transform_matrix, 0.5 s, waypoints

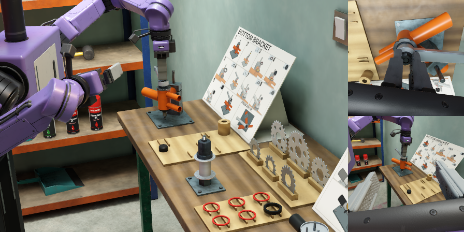R 363 -306 1214, 16 99 -7, 95 -13 29, 94. L 443 213 1038, 0 0 -100, -14 99 0, 16. Camera 697 -1582 1645, -11 92 -38, 99 11 -4
right matrix: -0.275 0.949 0.155 0.363 0.111 -0.129 0.985 -0.306 0.955 0.288 -0.069 1.214; gripper: 0.094
left matrix: -0.990 -0.144 0.001 0.443 -0.144 0.990 -0.001 0.213 -0.001 -0.002 -1.000 1.038; gripper: 0.016

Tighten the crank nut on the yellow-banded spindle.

right matrix: -0.275 0.949 0.155 0.363 0.111 -0.129 0.985 -0.306 0.955 0.288 -0.070 1.214
left matrix: -0.984 -0.178 0.001 0.443 -0.178 0.984 -0.002 0.213 -0.001 -0.002 -1.000 1.037; gripper: 0.026
